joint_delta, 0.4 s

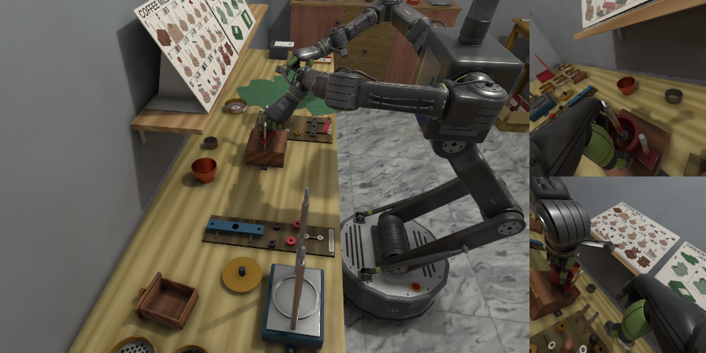R joints 116 72 -127 123 25 -22 72, 514 -217 225, 45 23 -86, 76 40 51, 26, tips 15 18 125, 15 75 125, 7 43 74, -10 40 66, -22 39 60. L joints 93 1 -109 76 56 -91 145, 583 -1 122, 31 -11 -94, -52 -85 -8, 44, tips 15 -6 125, 15 -85 125, 6 -45 63, -10 -43 56, -22 -42 51. Torso joints 357. Base. Camera 455 977 760, 11 -74 -66, -99 -14 0

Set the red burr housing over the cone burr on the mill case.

R500500500500501500500499t500500500i500500500m500500500r500500499l500500500 L471494489485478513510485t501480499i501518499r500500500l501500500
